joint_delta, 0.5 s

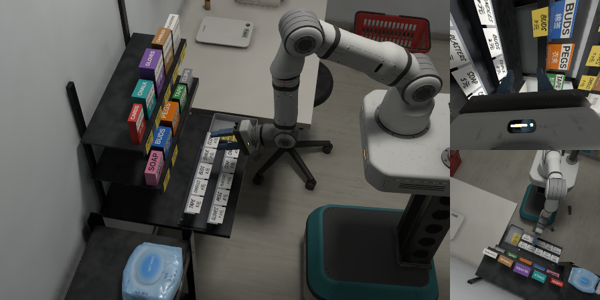R joints -13 55 130 18 -74 91, 615 56 141, 93 -10 -35, 35 -3 94, 48. Torso joints 585. Camera 487 1201 1446, 6 -65 -76, -100 -9 0

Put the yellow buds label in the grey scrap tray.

R424614357582316497500
